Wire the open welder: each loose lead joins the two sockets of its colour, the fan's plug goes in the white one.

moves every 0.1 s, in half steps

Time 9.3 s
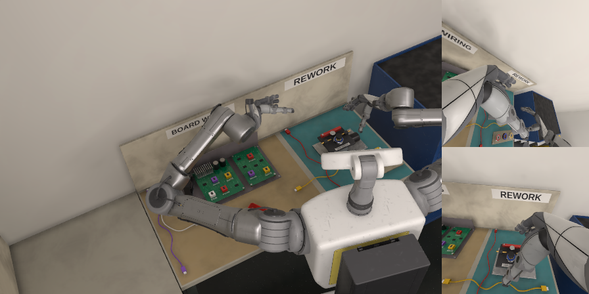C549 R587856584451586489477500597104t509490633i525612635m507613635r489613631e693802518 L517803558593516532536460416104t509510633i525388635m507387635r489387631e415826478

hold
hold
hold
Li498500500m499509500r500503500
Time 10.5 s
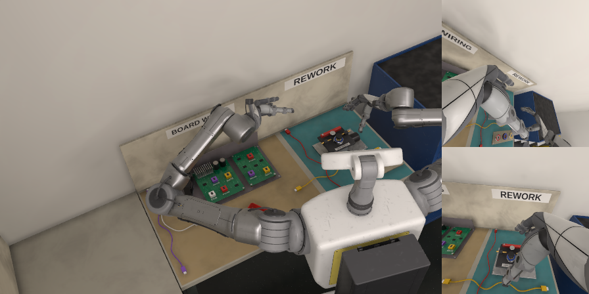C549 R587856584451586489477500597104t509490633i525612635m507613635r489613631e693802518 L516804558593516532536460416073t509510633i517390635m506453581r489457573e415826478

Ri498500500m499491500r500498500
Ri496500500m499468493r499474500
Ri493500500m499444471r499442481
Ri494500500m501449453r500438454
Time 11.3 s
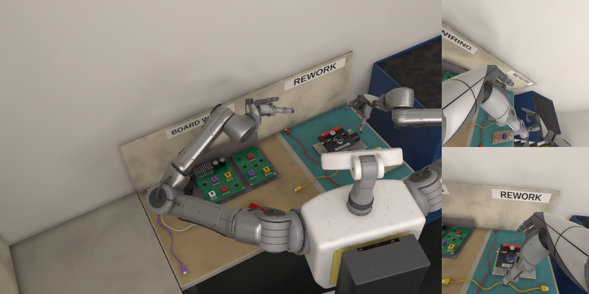C549 R587856584451586489477500597074t509490633i517613634m506548581r490543576e693802518 L516804558593516532536460416072t509510633i517390635m506453580r490457571e415826478

Rr500500495
Le495488496
L501498497e488454486
Le484428477
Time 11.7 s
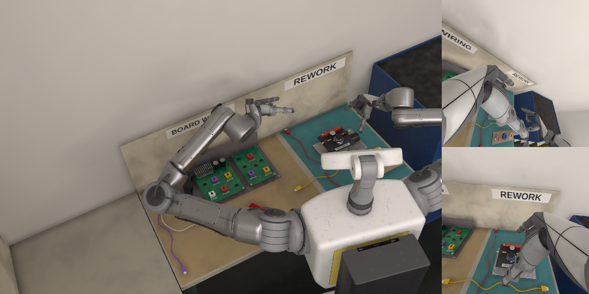C549 R587856584451586489477500597073t509490633i516611635m506547580r489543571e693802518 L516804558593516532536460416072t509510633i517390635m506453580r490457571e413821476

Le483416473
Le488418472
Le494420476
Le499428480
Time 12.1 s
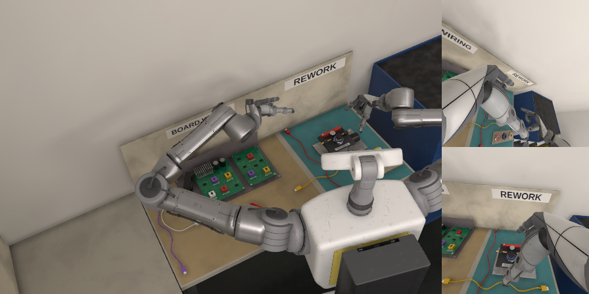C549 R587857584451586489477500597073t509490633i516611635m506547580r489543571e693803518 L516804558593515532536460416072t509510633i517390635m506453580r490457571e411803470

Le502430483
Le506432486
Le510438488
Le511442490
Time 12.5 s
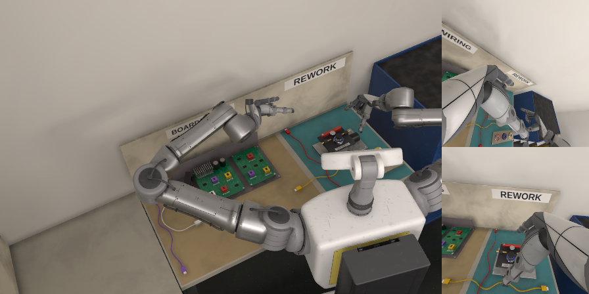C549 R587857584451586489477500597073t509490633i516611635m506547580r489543571e693802518 L516804558593515532536460416072t509510633i517390635m506453580r490457571e412788466

Le511444490
Le515444494
Le517446493
Le521446496
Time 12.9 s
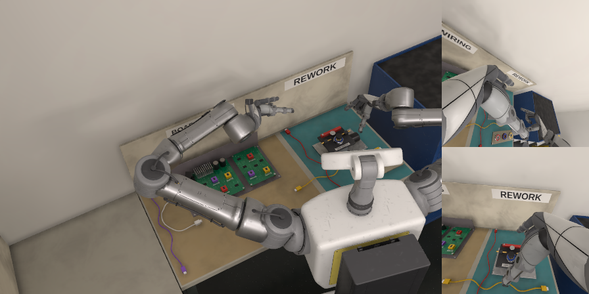C549 R587857584451586489477500597073t509490633i516611635m506547580r489543571e693802518 L516803558593515532536460416072t509510633i517390635m506453580r490457571e415775464

Le518450495
Le521450498
Le524450499
Rt501505501i500497501 L501502497501500502500t501495501i500503501e522458502
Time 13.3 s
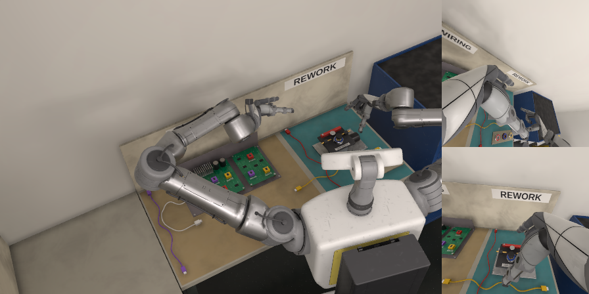C549 R587856584451586489477500597073t509490633i516611635m506547580r489543571e693802518 L516803558593515532536460416072t509510633i517390635m506453580r490457571e419764462

R500500496499502498500t501508501i500493501 L501506502503502505500t501492501i499506501e515476508
R498506492497506495500t502511500i500490500 L502512508503506510500t502489500i500509500e514486518
R494510488496508488500t502510500i500490500 L503522514506510515500t502490500i500510500e518484527
R492514484494512485500t502510500i500491500 L504532521511514521500t502490500i500509499e530472536
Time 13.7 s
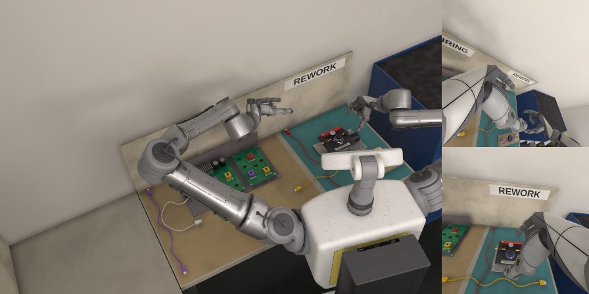C549 R587858582456589489482504598054t511503634i516598636m506547580r489543571e692803519 L517808561593523527534466412053t511497634i517402636m506453580r490457571e423760465

R492520480492514484500t502509500i500490500 L507540526514516527500t502490500i500509500e539466545
R494520480493516481500t502510500i500490500 L509542529515516528500t502490500i500510500e542470550
R493520479493516481500t502511500i500490499 L510542528513518529500t502490500i500510500e543480552
R492520480493516481500t502510500i500490500 L509542529514518531500t502490500i500511500
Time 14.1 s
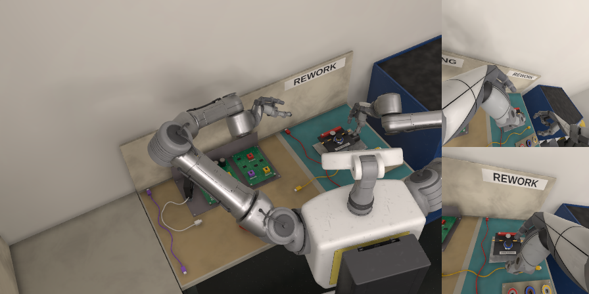C549 R586864578466593488496511599034t513516634i516585635m506547580r489543571e688805525 L519818567590540518527483405034t513485634i516414636m506453580r490457571e431754475

R490522480492514480500t502509500i500490500 L505542531516518530500t502491500i500511500
R490522480492514480500t501508500i500490500 L506544529515518528500t501492500i500511500
R492522480493516481500t501507500i500495500 L508544528513516529500t501493500i500505500
R492522477493516481500t501506500i500495500 L509546529514516531500t500501500
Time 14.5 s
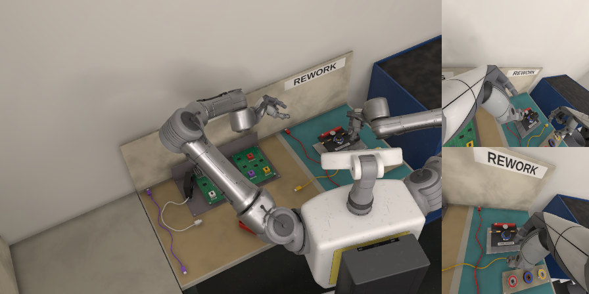C549 R584869574478596486510517598020t514525634i517576636m507547580r489543571e681808533 L520829574581558511515498401019t514475634i517425636m506453580r490457571e439752485

R492522477492516480500t500505499i501491498m500500499r500500499 L511546530516518530500t500494499i501511498m500500499r500499499
R491524478492516480500t500498500i500499500m500500501r500501500 L511548530515518528500t500501500i500502500m500499500r500499500
R489524479491516482500t500500501i499500500m500500501r500501500 L509550531515518528500t500497500i499501500
R492524480491516482500t500509498i500493498m500500499r500500499 L509550531515518528500t500494499i500505499
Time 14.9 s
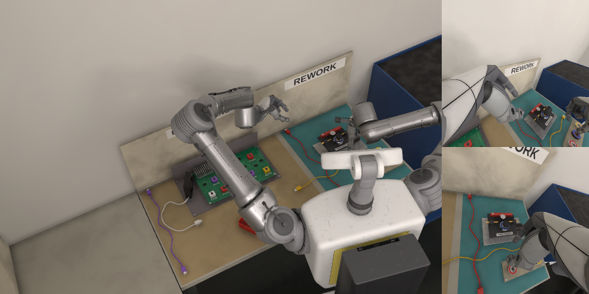C549 R583875570490598481524521595017t515527634i517572635m507547580r489544571e672810540 L522841581567573508499511401017t515474634i517428635m507453580r490456571e447755496

R492524480492516480500t500500501i499500500m501500500r500499500 L511548530515518528500t502480495i503520494m500500497r500500497
R491524478492514480500t500502500i500500501m500500501 L510548528516516530500t500500501i500498500m500500501r500501500
R491524478493514481500t499497501i499505502m500500501r500500501 L511550530516516530500t499505502m500500501
R491524478493516481500i500502500 L511552530515518528500
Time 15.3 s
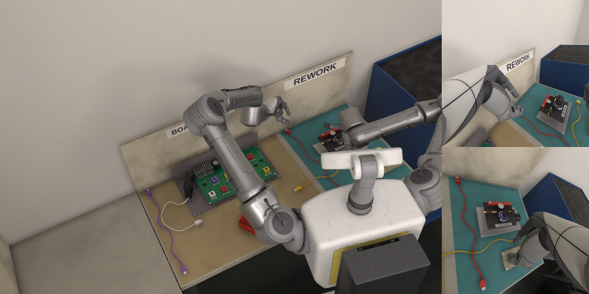C549 R582880565501597476538522590014t515529634i516572636m507547580r489543571e661813547 L524853589551586508482520404012t515470634i517430635m507453580r490457571e455759505

R492526480493516481500e442506528 L511550530515518528500
R492526480492516480500e444488527 L510550528516516530500
R492524480490516480500e443478525 L510550528516516530500
R491524478491514482500e440480524 L510550528515518528500
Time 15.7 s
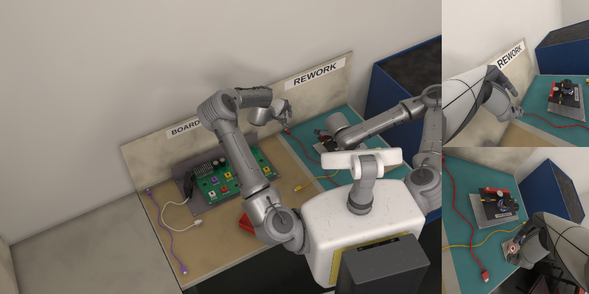C549 R581887561511594468552522582015t515529634i517573635m507547580r489543572e649812553 L525865596532594512464524410015t515471634i517428635m507453580r490457571e464764514

R492524477493516481500e439482521 L510552528515518528500
R492524480493516481500e438484519 L511550530516518530500
R492524480493516481500e437482517 L511550530516518530500
R493524479493516481500e435488514 L512552528515518528500
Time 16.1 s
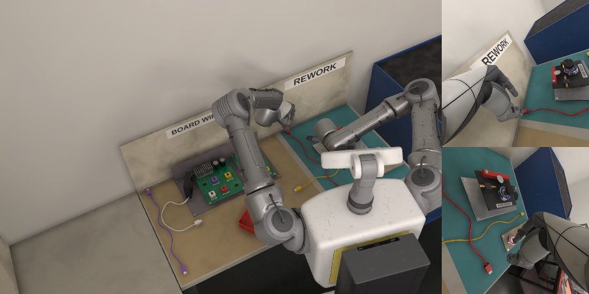C549 R579892556520590461565518574015t515529634i517573635m507547580r489543572e636808557 L527877604513597519446523419015t515471634i517428635m507453580r490457571e474771522

R492526480491516482500e434486512 L511552526515518528500
R493526481491514482500e430490509 L510552524516518530500
R493524481493514481500e434492507 L509548527516518530500
R493526479493516481500e435502505 L509552527516518530500
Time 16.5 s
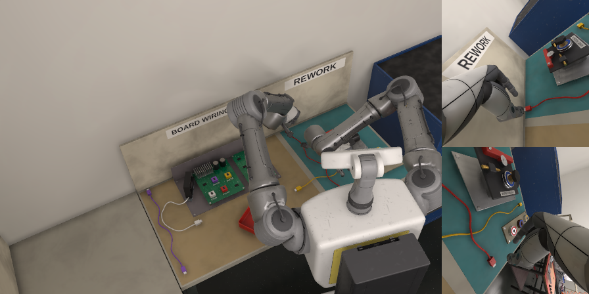C549 R578898552527583452575513565015t515529634i517573635m507547580r489543572e622805559 L529889611495595529430518430015t515471634i517428635m507453580r490457571e486779527

R493524481493516481500e431498502 L512550528515516528500e551554521
R493526481491516482500e430502500 L511552526515516528500e549560520
R493524481493516481500e433504497 L509550527516518530500e547560516
R493524481493514483500e432508495 L508550525515518528500
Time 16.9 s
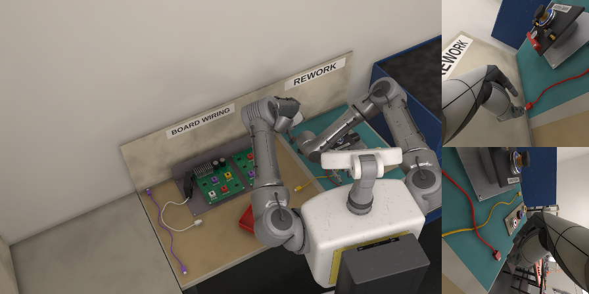C549 R577904548532576443584505554015t515529634i517573635m507547580r489543572e607805559 L530900618479589541419508442015t515471634i517428635m507453580r490457571e496790531

R493522483494512485500e445516495 L508544520513516525500
R495516487494510488500e464522496 L506534515510512520500
R499512489495508491500 L505522509508508511500
R498506492 L503510505505504506500
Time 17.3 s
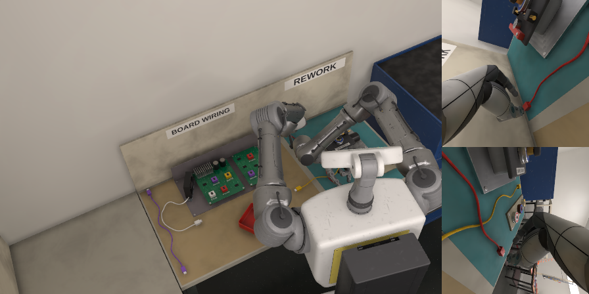C549 R576908545534571438588500548015t515529634i517573635m507547580r489543572e599808558 L531907622472583549414501449015t515471634i517428635m507453580r490457571e503798533

L500504500502502504500
hold
R501498497
hold
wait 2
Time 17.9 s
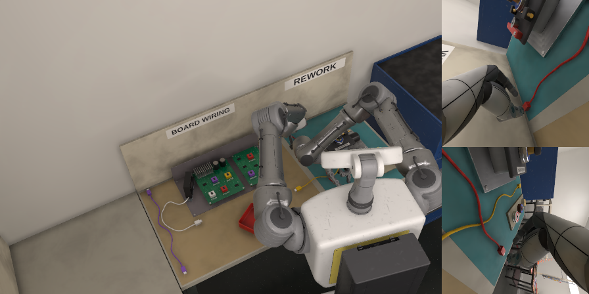C549 R576908545534571438588500548015t515529634i517573635m507547580r489543572e599808558 L532907622471582549414500450015t515471634i517428635m507453580r490457571e504799533

L497496495
hold
hold
hold
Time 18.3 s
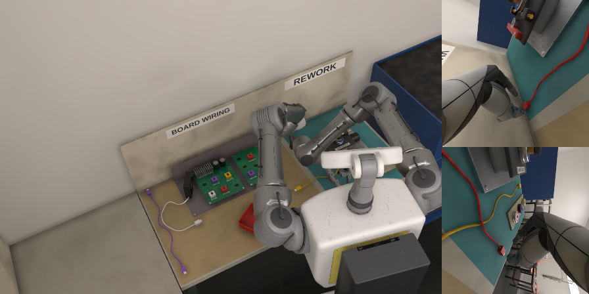C549 R576908545534571438588500548015t515529634i517573635m507547580r489543572e599808558 L531907622471582549414500450015t515471634i517428635m507453580r490457571e503799533

R500508496 L496506500
R503518492 L493516504
R503526489499502498500 L490526507e496546502
R503528489 L491530509e498550501
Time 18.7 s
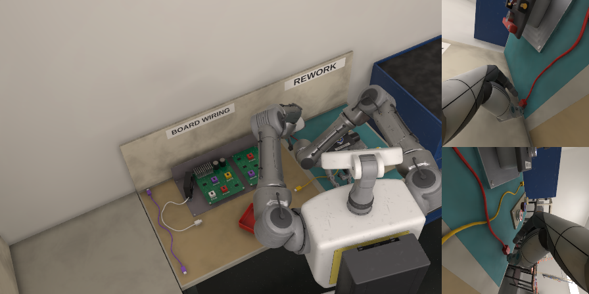C549 R577913543534570438588500547015t515529634i517573635m507547580r489543572e598812558 L530912623471582549414500449015t515471634i517428635m507453580r490457571e503804533

R503524492 L494526505502500499500e505540502
R502516495 L497518499
R500512496 L500510496
R498506496 L498506496
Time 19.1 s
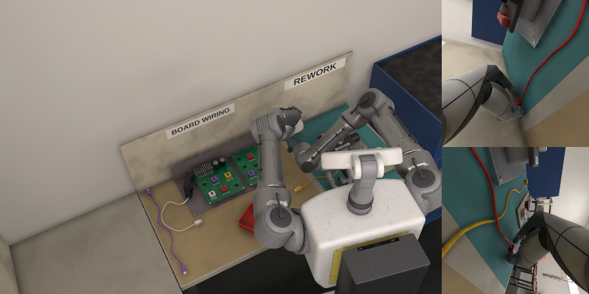C549 R577916543534570438588499547015t515529634i516573635m507547580r489543572e598815558 L529915624471582550414500449014t515471634i517428635m507453580r490457571e503809533

R499504498
Rt500499500 Li499499501
L498506496
Ri500500501 Li499498501
hold
R499502498 L496504497
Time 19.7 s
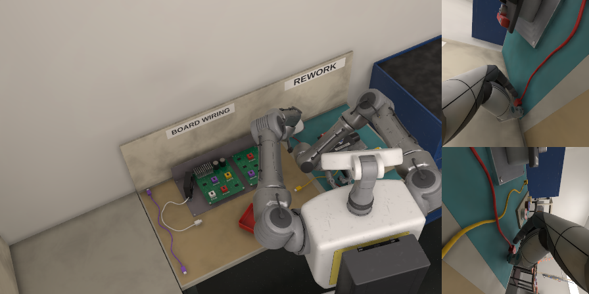C549 R577916543534570438588499548015t515529634i516572636m507547580r489543572e597816558 L530915624471582550414500450014t515471634i516429635m507453580r490457571e503809533

R501498497 L497502499
R501496497t500499500 L497500499i500497500
R501496497 L497498499t500500499
hold
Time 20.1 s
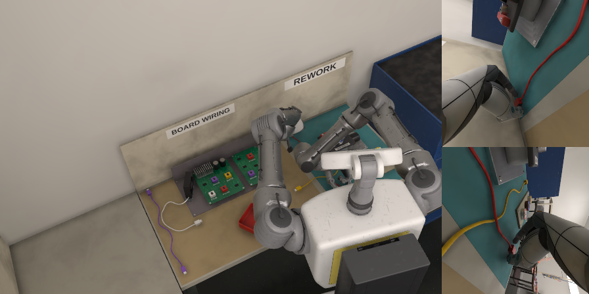C549 R577916543534570438588500547016t515528634i516573636m507547580r489543572e598815558 L529915625471582550414500450015t515471634i516428635m507453580r490457571e503809533

Rt500501500
Rt500502500i500496499 Lt500499500i500500501
Rt501505500i501493499 Lt500497501i500504501
Rt501505500 L498498496i500505500
R499498498t501504500i500496500 Lt501496500i501507499
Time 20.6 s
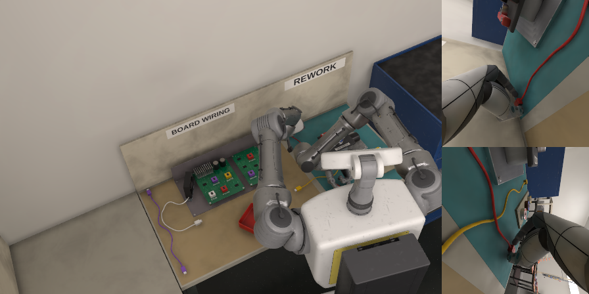C549 R577916543534570438588500547009t516532634i517567635m507547580r489543572e598815558 L529915625471582550414500450012t515469634i516430636m507453580r490457571e503809533

Rt501504500i500497500 Lt501495500i501508499
Rt501504500i500496500 Lt501495500
Rt500504500i500496500 Li501506500
Rt501506498i501494498 Lt500499500i500502500
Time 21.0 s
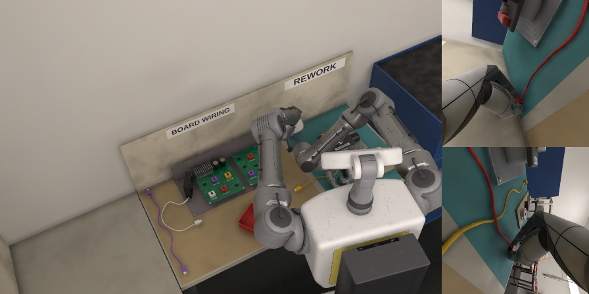C549 R577915543534570438588500547005t516535635i517565636m507547580r489543572e598815558 L529915625471582550414500450005t516465635i517435636m507453580r490457571e503809533

Rt502521492i504480492m500500497r500500497 Lt501486495i502515494m500500498r500499499
Rt504534484i506468483 Lt503472488i505528486m500500496r500500497
Rt504536482i506466481m500500496r500500497 Lt504468486i507532484
Rt504536483i506465481m500500497r500500497 Lt502475491i504524490m500500497r500500497
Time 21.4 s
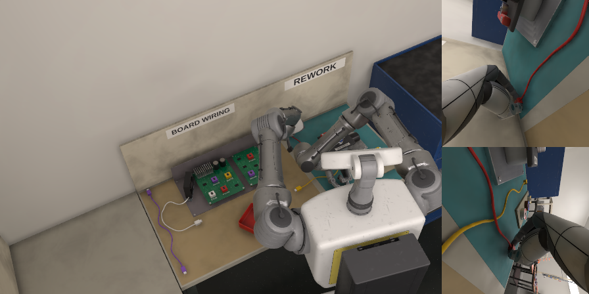C549 R577915543534570438588500547001t517538633i518563635m507547577r489543569e598815558 L529915625471582550414500449002t516463634i517437635m507452577r490457568e503809533

Rt504535483m500500497r500500497 Lt501482494i503518493m500500497r500500497
Rt504535483m500500497r500500497 Lt501482494m500500497r500500497
Rt504536483m500500497r500500497 Lt502478491i501522490m500500497r500500497
Rt504536483m500500497r500501497 Lt503474489i504525488m500500497r500499497
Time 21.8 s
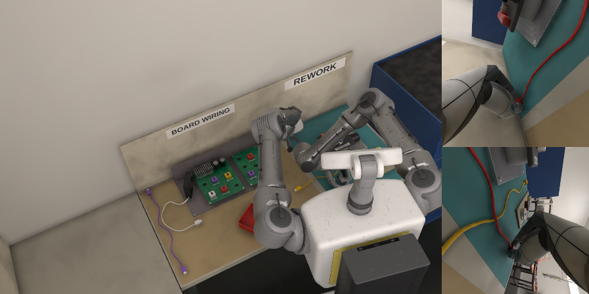C549 R577915543534570438588500547001t516538634i517563635m507547573r489544565e598815558 L529915625471582550414500449002t516464634i517437635m507452573r490457565e503809533

Rt504536483m500500497r500501497 Lt502481493i503518493m500500497r500499497
R501496497t504536483m500500497 L498496496t502483494i503516494m500500497r500499497
R501490497t504536483m500500497r500501498 L498492496t502483494m500500497
R499482498502498504500t504536483m500501498 L497484495501498497500t502483494m500499497r499499499
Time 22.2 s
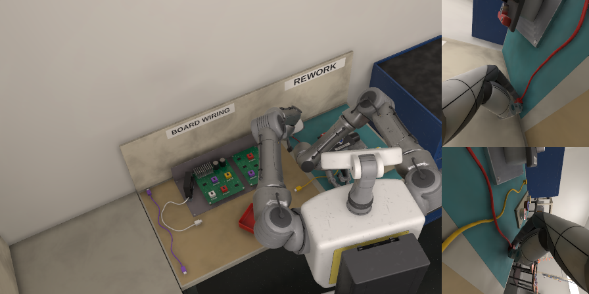C549 R577915543534570438588500547001t516538634i517563635m507547570r489545562e598814558 L529915625471582550414500449003t516464634i517437635m507452570r490455561e503808533

R496472502504494507500t504536483m500501498r500501499 L490470489499494494500t502483494r499498499
R495462507506492511500t504536483r500502499 L477460482496492488500t502483495
R491456514507488517500t504536483 L460456471495488482500t502483495
R489454522507484521500t504536483 L443456460494484476500t502480493i503518492
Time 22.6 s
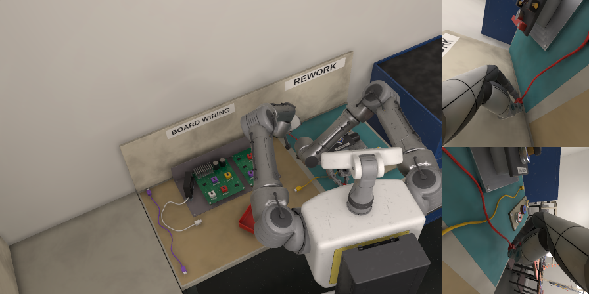C549 R576908545531576443585505553002t516538634i517563635m507548568r489547560e602806559 L525907621475585546418506444003t516464634i517437635m507451568r489454560e492800532

R484454529508480525500t504536483i507465481 L431456450492482472500t503476491i504522491e366480473
R484454533510480528500t504536483 L422458446491480469500t503472488i505526488
R484456533510480528500t504536483 L419458443491480469500t504469486i503529485
R485456535510478528500t504536483 L420458442491480469500t504467484i501533482
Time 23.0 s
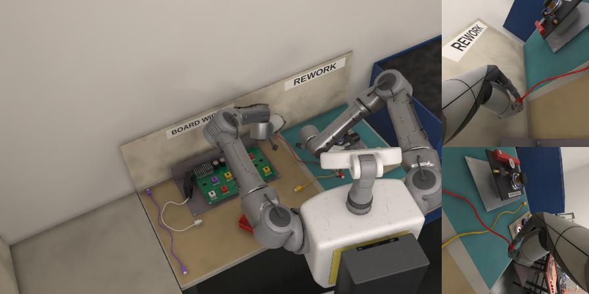C549 R572898553523585453573517566002t516538634i518563635m507548568r489547560e612795559 L509898610488591539430519432002t516463634i518437635m507451568r489453560e461796523

R486458534509478529500t504536483 L422460441491480469500t505465483i506535481
R485458535509480531500t504536483e552466491 L424462440491478469500t505465483
R474462536511480530500t504536483 L426466440491478469500t505465483
R461468538510480528500t504536483 L428472436491480469500t505465483
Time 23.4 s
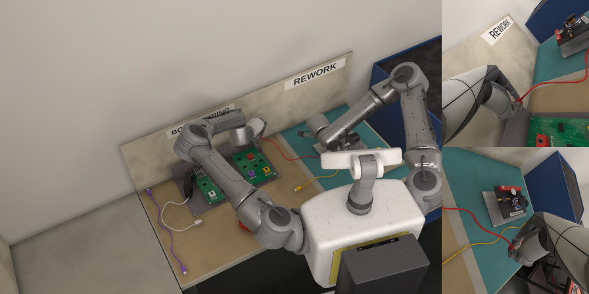C549 R567890562510592462556526579002t516538634i518563635m507548568r489547560e623787557 L493890598503595532447529420002t516463634i518437635m507451568r489453560e438794508

R446476544510480528500t504536483 L434480430491480469500t505465483
R432486547510480528500t504535483 L441488425491480469500t505465483
R420490551510480528500t504535483 L443492421491480471500t505465483
R414492552511480530500t504536483 L447494420491480471500t505465483
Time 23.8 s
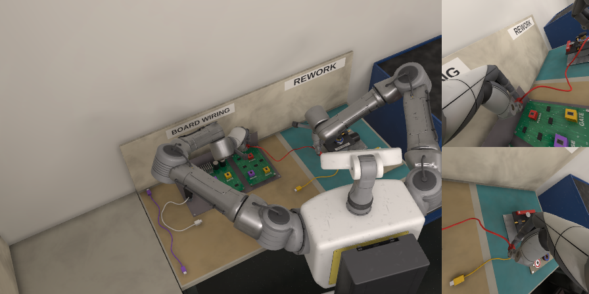C549 R552886573496595469536530588002t516538634i518563635m507548568r489547560e624789557 L480886582520594528468533411002t516463634i518437635m507451568r489453560e421796489

R413494550511480530500t504536483e481530507 L449496419491480471500t505465483
R413496550511480530500t504535483e477532508 L449496419491482471500t505465483
R412496552511480530500t504535483e477538508 L449496420491482471500t505465483
R414496552509480531500t504535483e479540507 L452498421491480471500t505465483
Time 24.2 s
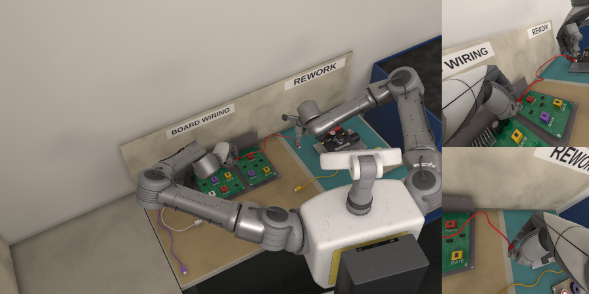C549 R531885585481595474515529595002t516538634i518563635m507548568r489547560e620795558 L468885565536589527489533406002t516463634i518437635m507451568r489453560e410799468

R414496552509480531500t504536483e474548507 L452498421491480471500t505465483
R416500546512480532500t504535483e476552506 L455500427493480470500t505465483
R421508534512482532500t504535483e478560505 L462508441493480470500t505465483
R426516518509480531500t504535483e481570503 L470516459491480469500t505465483
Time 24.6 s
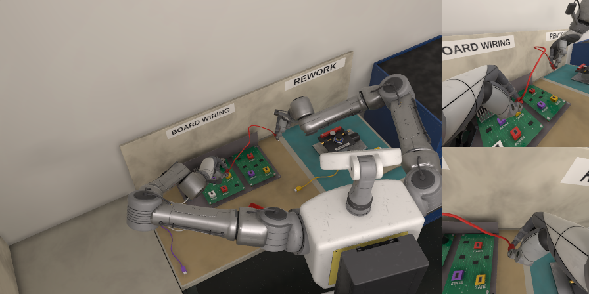C549 R512885595464590477494523597002t516538634i518563635m507548568r489547560e615804559 L458885549551581529511527404002t516463634i518437635m507451568r489453560e406799450

R430526505510480533500t504535483e482578500 L480524479491480469500t505469486i506531484
R435534493510480533500t504535483 L486532491491480471500t504477491i504523490m500500499r500499499e495534496
R436536486510480533500t504535483 L487534498492480472500t502485495i502516494e496546497
R441540481509480531500t504535483 L489536497492480472500t503484495e498542505
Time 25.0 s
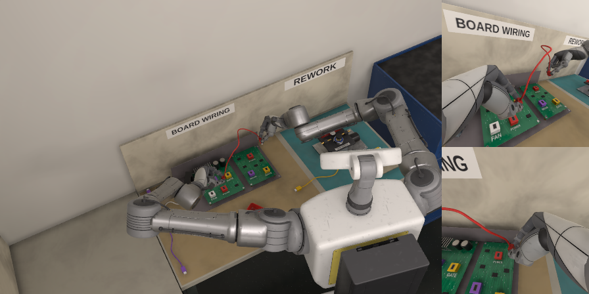C549 R496891594449582476474512596002t516538634i518563635m507548568r489547560e612821559 L454891547564570532530516406003t516463634i517437635m507451567r489453559e405805447

R449536484509482529500t504535483 L493534499493482474500e499536512
R461540486508486525500t504535483 L495538498495484478500t503483494r500501501
R477538491506490520500t504535483 L497534499495488482500
R488532495503492514500t504535483 L499528498498490488500
